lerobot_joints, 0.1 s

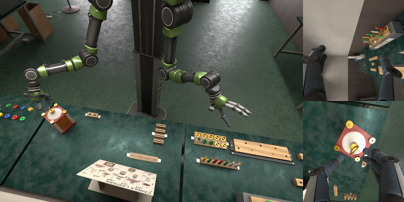R joints 32 20 80 34 -78 123, 580 -457 277, 0 0 -100, -90 -43 0, 44, tips 0 -31 145, 12 31 146, -12 30 147. L joints 60 -5 132 0 -85 0, 340 664 512, 49 86 -14, -8 -12 -99, 126, tips 0 75 145, 12 -74 147, -12 -74 147. Torso joints 832. Base. Camera 852 406 1176, -54 -21 -81, -39 92 3
{"right_j1.pos": 31.6, "right_j2.pos": 20.3, "right_j3.pos": 80.2, "right_j4.pos": 33.6, "right_j5.pos": -78.2, "right_j6.pos": 122.5, "right_grip.pos": 35, "right_thumb_x.pos": 0.0, "right_thumb_y.pos": -31.2, "right_thumb_z.pos": 145.4, "right_index_x.pos": 11.5, "right_index_y.pos": 30.7, "right_index_z.pos": 146.2, "right_middle_x.pos": -11.5, "right_middle_y.pos": 30.1, "right_middle_z.pos": 146.7, "left_j1.pos": 59.6, "left_j2.pos": -4.9, "left_j3.pos": 132.1, "left_j4.pos": -0.5, "left_j5.pos": -85.4, "left_j6.pos": 0.3, "left_grip.pos": 100, "left_thumb_x.pos": 0.0, "left_thumb_y.pos": 75.2, "left_thumb_z.pos": 145.4, "left_index_x.pos": 11.5, "left_index_y.pos": -74.1, "left_index_z.pos": 146.5, "left_middle_x.pos": -11.5, "left_middle_y.pos": -74.1, "left_middle_z.pos": 146.5, "t1.pos": 832.1, "forward.pos": 0.0, "left.pos": 0.0, "turn_left.pos": 0.0}

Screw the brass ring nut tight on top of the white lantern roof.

{"right_j1.pos": 32.0, "right_j2.pos": 15.6, "right_j3.pos": 93.2, "right_j4.pos": 33.1, "right_j5.pos": -85.4, "right_j6.pos": 126.8, "right_grip.pos": 36, "right_thumb_x.pos": 0.0, "right_thumb_y.pos": -31.4, "right_thumb_z.pos": 145.4, "right_index_x.pos": 11.5, "right_index_y.pos": 31.7, "right_index_z.pos": 146.1, "right_middle_x.pos": -11.5, "right_middle_y.pos": 30.5, "right_middle_z.pos": 146.8, "left_j1.pos": 59.7, "left_j2.pos": -4.9, "left_j3.pos": 132.1, "left_j4.pos": -0.4, "left_j5.pos": -85.4, "left_j6.pos": 0.2, "left_grip.pos": 100, "left_thumb_x.pos": 0.0, "left_thumb_y.pos": 75.2, "left_thumb_z.pos": 145.4, "left_index_x.pos": 11.5, "left_index_y.pos": -74.1, "left_index_z.pos": 146.5, "left_middle_x.pos": -11.5, "left_middle_y.pos": -74.1, "left_middle_z.pos": 146.5, "t1.pos": 832.0, "forward.pos": 0.0, "left.pos": 0.0, "turn_left.pos": 0.0}
